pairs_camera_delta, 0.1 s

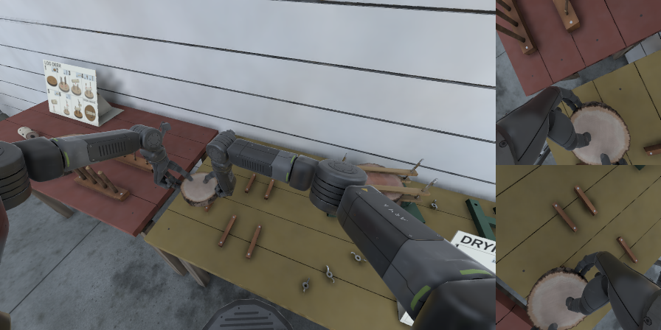R -124 78 718, -67 40 62, 72 56 41, 54, tips 15 12 124, 23 80 125, 6 82 125, -10 40 66, -21 39 60. L -236 62 728, 68 58 45, 71 -38 -59, 54, tips 15 -12 124, 24 -80 125, 6 -81 125, -10 -40 66, -21 -39 60. Base. Camera 685, 0 -68 -73

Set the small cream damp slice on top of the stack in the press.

R: position x=-3 y=-25 z=-20 rotation rx=+0.4 ry=-1.4 rz=+1.3 grip=-15 thumb thumb_x=+0 thumb_y=+0 thumb_z=+0 index index_x=+0 index_y=-4 index_z=+0 middle middle_x=+0 middle_y=-17 middle_z=-3 little little_x=+0 little_y=+0 little_z=+0 | L: position x=+15 y=-24 z=-19 rotation rx=-0.1 ry=+1.6 rz=-0.5 grip=-15 thumb thumb_x=+0 thumb_y=+0 thumb_z=+0 index index_x=-1 index_y=+5 index_z=+0 middle middle_x=+0 middle_y=+13 middle_z=-2 ring ring_x=+0 ring_y=+1 ring_z=+0 little little_x=+0 little_y=+0 little_z=+0 | base forward=+0 left=+0 turn_left=+0.0
